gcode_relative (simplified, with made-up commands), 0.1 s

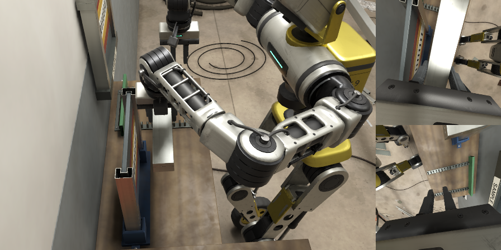R 316 -211 1067, -2 -8 -100, 98 -21 0, 23. L 423 29 1079, -6 -23 -97, -98 20 1, 47. Base. Camera 548 744 1790, -18 -67 -72, -97 26 0

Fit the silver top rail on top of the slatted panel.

T2 G91 G1 X22.0 Y-3.8 Z6.4 A0.0 B0.0 C0.0 S37.1
